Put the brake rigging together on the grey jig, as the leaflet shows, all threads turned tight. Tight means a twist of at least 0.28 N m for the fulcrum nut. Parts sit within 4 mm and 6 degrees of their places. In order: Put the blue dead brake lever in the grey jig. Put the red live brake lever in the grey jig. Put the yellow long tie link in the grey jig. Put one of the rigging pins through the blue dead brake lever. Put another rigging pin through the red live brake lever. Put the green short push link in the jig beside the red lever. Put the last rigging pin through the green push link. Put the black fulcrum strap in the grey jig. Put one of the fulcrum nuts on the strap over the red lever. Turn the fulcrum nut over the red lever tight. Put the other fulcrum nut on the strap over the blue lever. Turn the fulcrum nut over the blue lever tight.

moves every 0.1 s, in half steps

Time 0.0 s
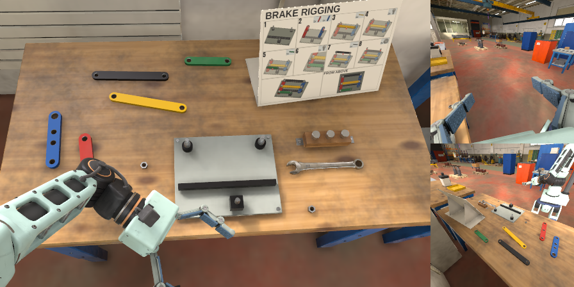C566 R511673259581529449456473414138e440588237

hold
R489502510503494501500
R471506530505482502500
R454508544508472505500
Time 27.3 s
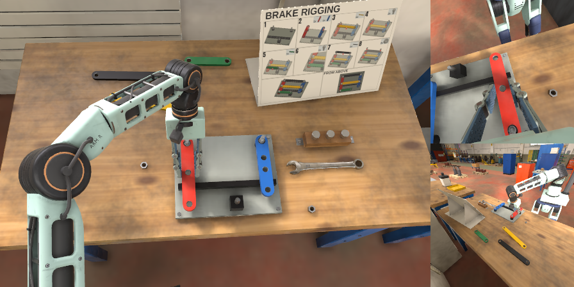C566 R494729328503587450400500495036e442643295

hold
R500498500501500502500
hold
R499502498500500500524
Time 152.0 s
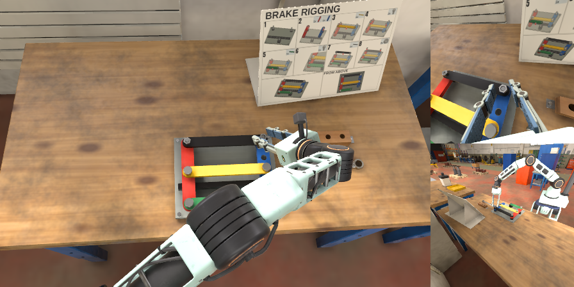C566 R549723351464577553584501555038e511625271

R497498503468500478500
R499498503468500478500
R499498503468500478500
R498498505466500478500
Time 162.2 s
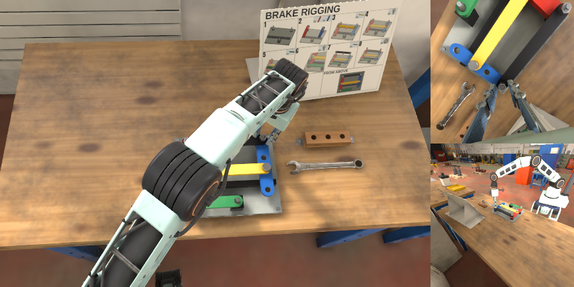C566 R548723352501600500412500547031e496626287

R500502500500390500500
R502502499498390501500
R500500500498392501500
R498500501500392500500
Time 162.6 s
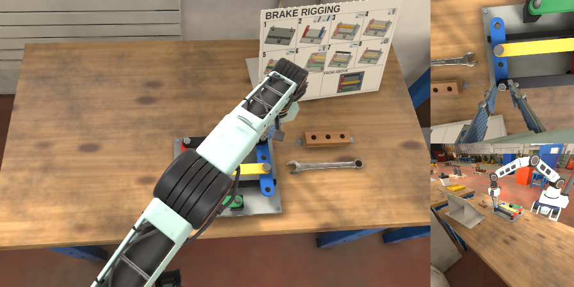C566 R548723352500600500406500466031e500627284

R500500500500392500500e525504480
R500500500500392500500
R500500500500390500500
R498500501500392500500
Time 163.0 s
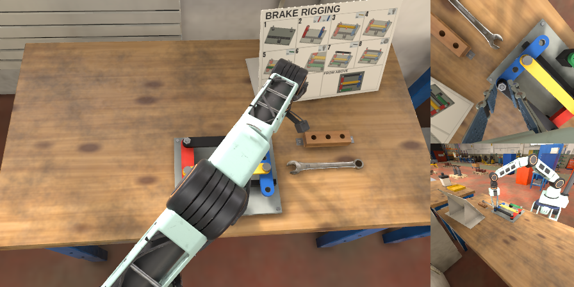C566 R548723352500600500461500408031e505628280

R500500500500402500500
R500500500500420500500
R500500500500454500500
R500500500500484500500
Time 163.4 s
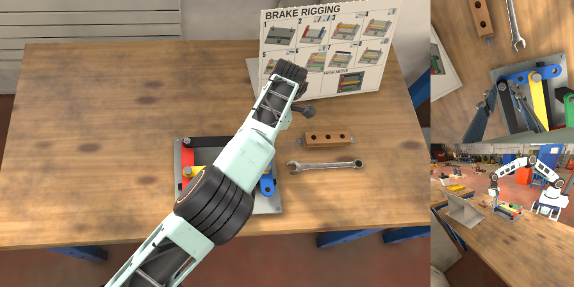C566 R548723352500600500509500400031e507629279

hold
R500500500500500500469
hold
hold
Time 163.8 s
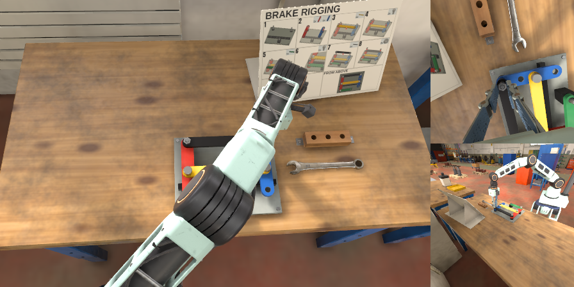C566 R548723352500600500509500400019e507629279

hold
R500500500
hold
R500500500500508500500
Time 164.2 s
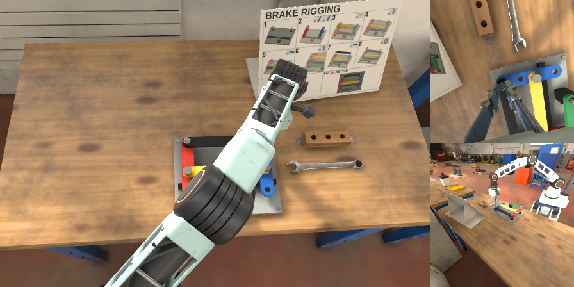C566 R548723352500600500508500400018e507629279

R500500500500538500500
R500500500500572500500
R500500500500592500500
R500500500500598500500
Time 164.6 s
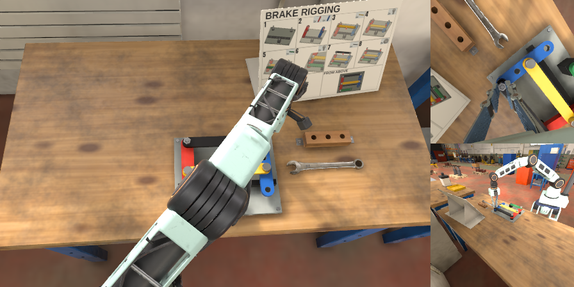C566 R548723352500600500454500411018e505628280

R500500500500604500500
R499500498500602500500
R499500498500602500500
R499500498500602500500
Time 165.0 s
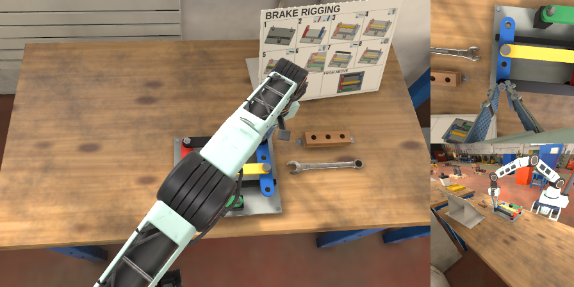C566 R548724352500600500405500469018e501627283

R499500498500602500500
R499500498500602500500
R499500498500602500500
R499500498500602500500
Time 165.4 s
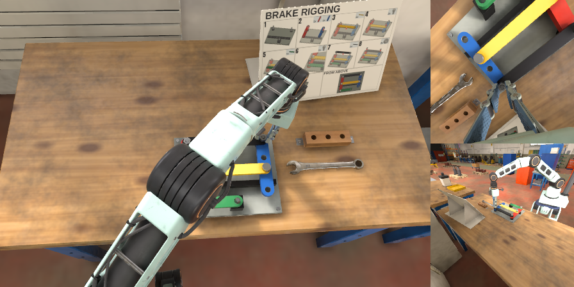C566 R548724352500600500410500544018e497627286

R499500498500604500500
R497500499500604500500
R497500499500604500500
R497500499500604500500
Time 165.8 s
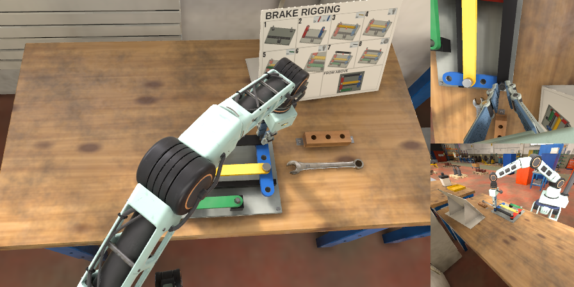C566 R548724352500600500469500595018e493627289

R497500499502602499500
R497500499502602499500
R497500499500602500500
R497500499500602500500
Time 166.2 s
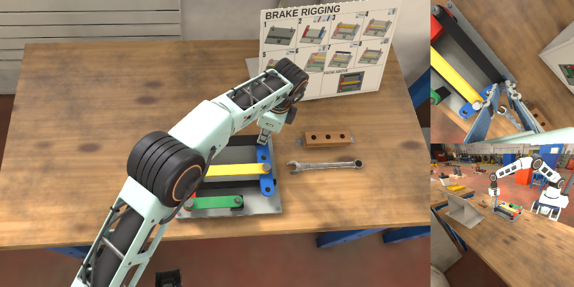C566 R548724352500600500545500589018e490628292

R497500499500602500500
R498500501500602500500
R498500501502602499500
R498500501502602499500
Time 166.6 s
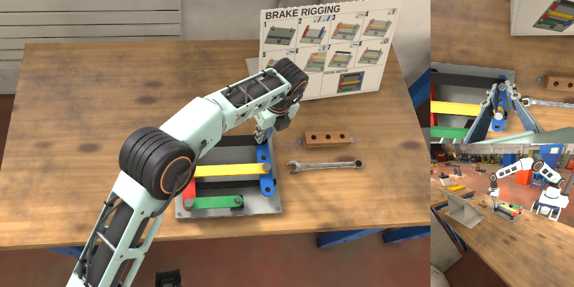C566 R548724352500600500595500532018e486629295

R498500501500602500500
R498500501500600500500
R498500501502592499500
R500500500502576499500
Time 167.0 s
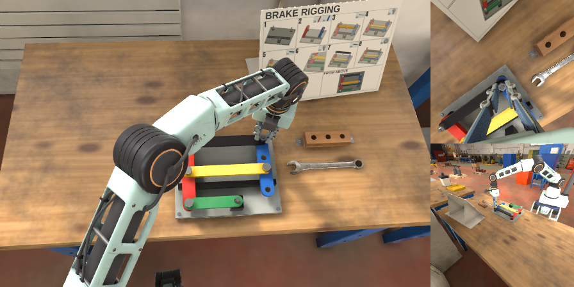C566 R548724352500600500593500462018e483631298

R500500500500544500500
R500500500500516500500
hold
hold
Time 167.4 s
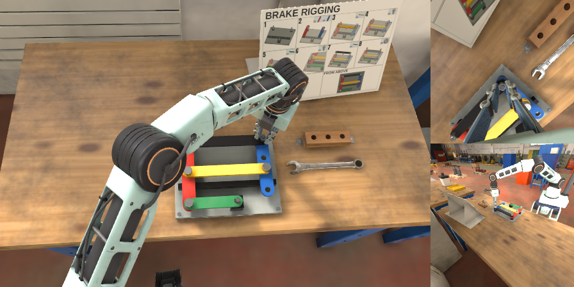C566 R548724352500600500587500450018e482632298

R500500500500500500513
hold
hold
hold
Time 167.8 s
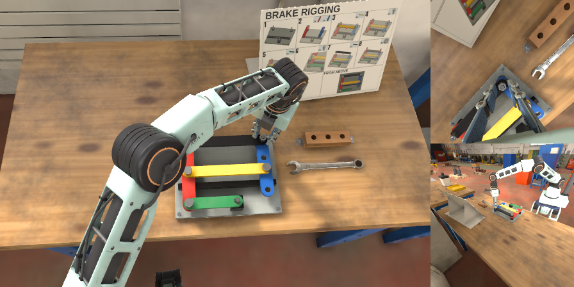C566 R548724352500600500587500450031e482632298

R500500500500478500500
R500500500500440500500
R500500500500410500500
R502500499500396500500
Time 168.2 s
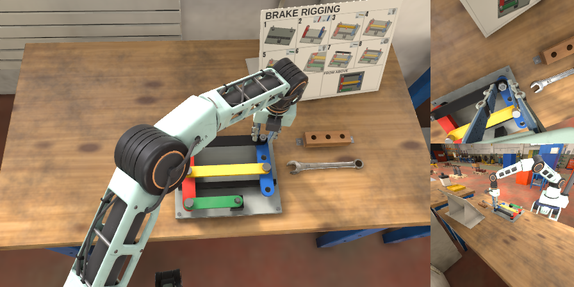C566 R548724352500600500600500497031e484631297

R500498500500392500500
R500498500500390500500
R500500500500392500500
R502500499500390500500
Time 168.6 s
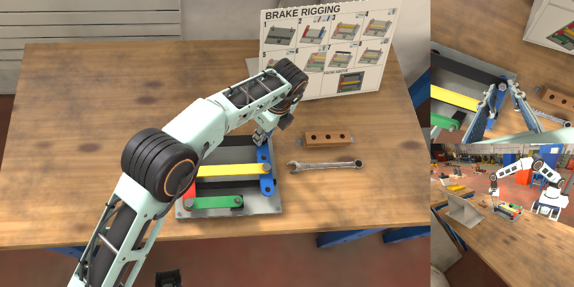C566 R548724352500600500570500572031e487629294

R500500500500390500500
R500500500500390500500
R500500500500390500500e523494481
R500500500500390500500
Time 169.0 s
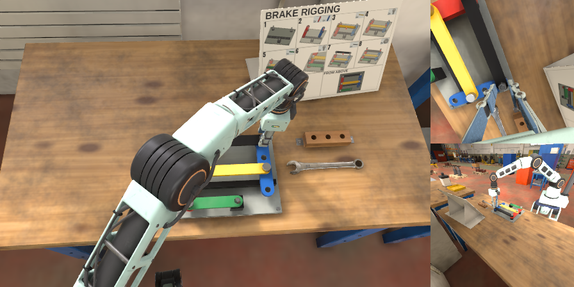C566 R548724352500600500493500600031e491627290

R500500500500390500500
R500500500500390500500
R500500500499390498500
R500500500499392498500
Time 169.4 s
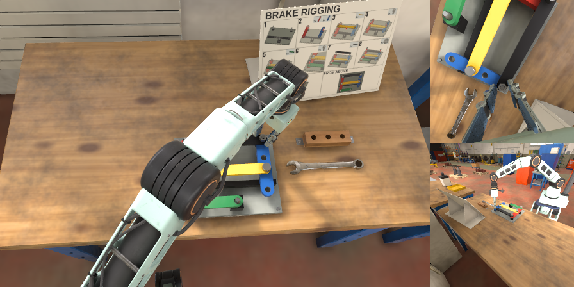C566 R548724352501600500422500563031e495626287

R500500500498392501500
R500500500498390501500
R500500500500392500500
R500500500500390500500
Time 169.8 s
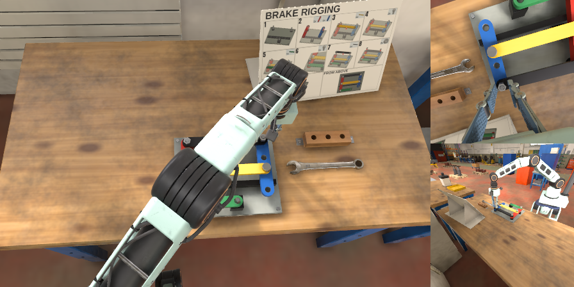C566 R548724352500600500401500484031e499627284

R500500500500390500500
R500500500500390500500
R500500500500392500500
R500500500500390500500
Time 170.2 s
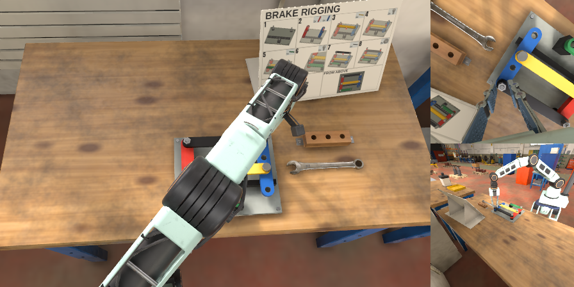C566 R548724352500600500445500416031e503627282

R500500500500398500500
R500500500500410500500
R500502500500436500500
R500502500500470500500
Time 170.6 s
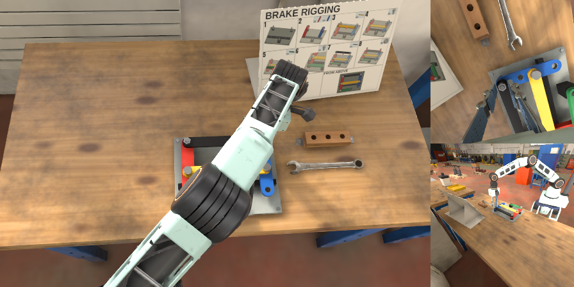C566 R548724352500600500500500400031e506629279

hold
hold
R498500501500500500469
hold
hold
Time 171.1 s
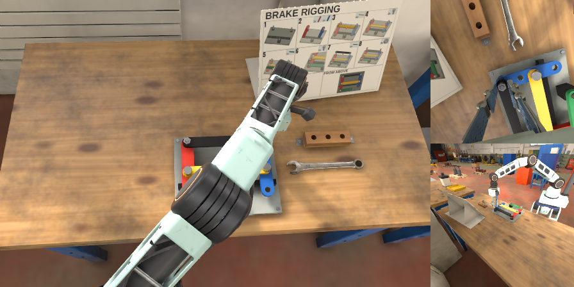C566 R548724352500600500501500400025e506629279

hold
hold
hold
hold
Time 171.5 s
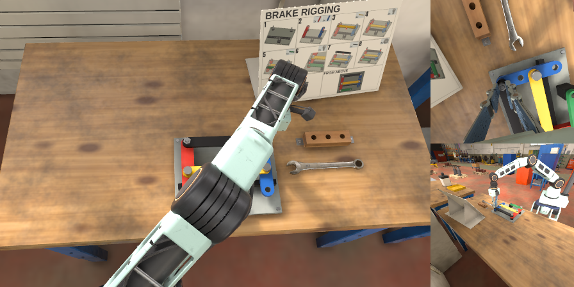C566 R548724352500600500501500400018e506629279

hold
R500498500500522500500
R500498500500560500500
R500498500500590500500
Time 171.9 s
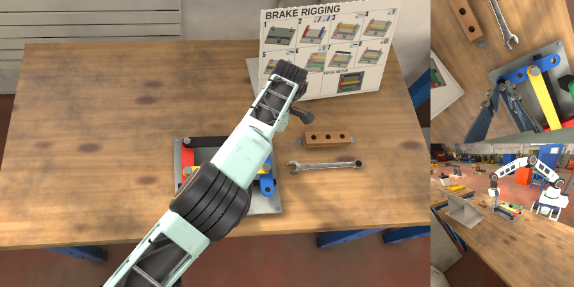C566 R548724352500600500480500402018e505628280

R500498500500602500500e490496508
R500498500500608500500
R499498498500610500500
R499498498500610500500
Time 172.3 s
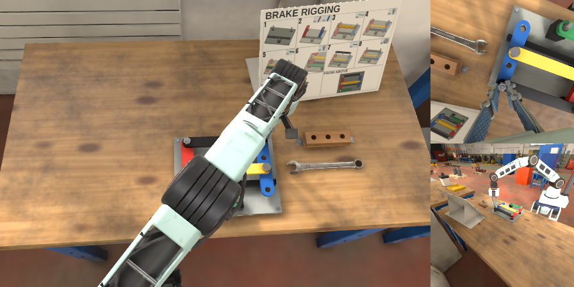C566 R548724352500600500415500447018e502627282

R499498498500608500500
R499498498500608500500
R499498498500610500500
R499498498500610500500
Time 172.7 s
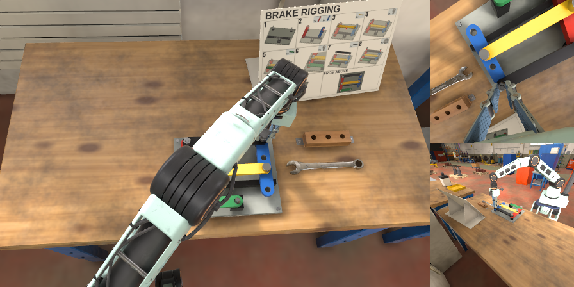C566 R548724352500600500404500527018e498627286

R499498498500608500500
R499498498500608500500
R497498499500610500500
R497498499502610499500
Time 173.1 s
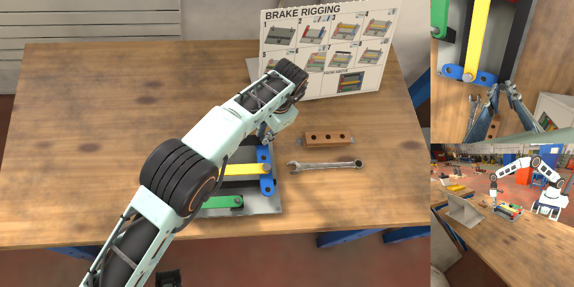C566 R548724352500600500454500589018e494627289

R497498499502610499500
R497498499500608500500
R497498499501610502500
R497498499500610500500
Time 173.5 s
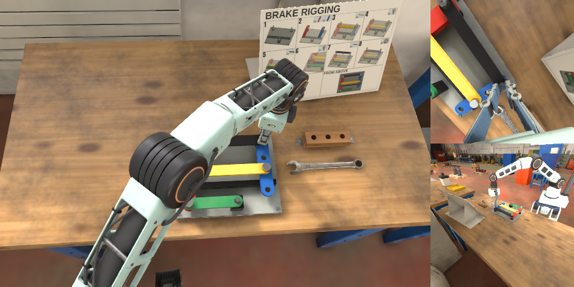C566 R548724352500600500536500593018e490628292

R497498499500610500500
R498498501502610499500
R498498501500610500500
R498498501500610500500
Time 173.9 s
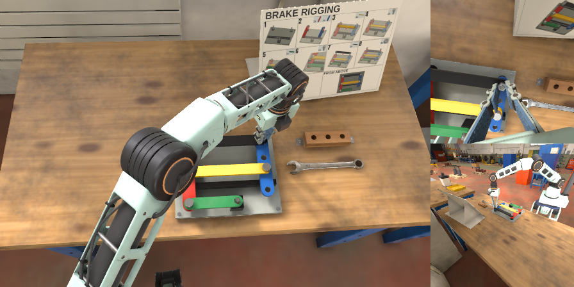C566 R548724352500600500593500536018e486630295

R498498501502610499500
R498498501502602499500
R498498501500592500500
R498498501500564500500
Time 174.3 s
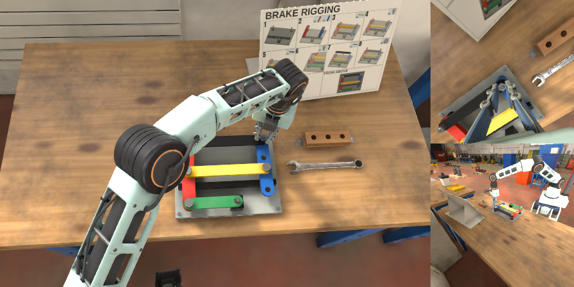C566 R548724352500600500592500461018e483632298

R500498500502530499500
hold
R500498500500500500500
hold
hold
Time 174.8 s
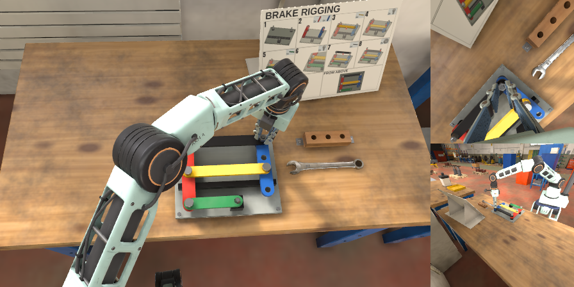C566 R548724352500600500586500449018e482632298

R500498500500500500513
hold
hold
hold
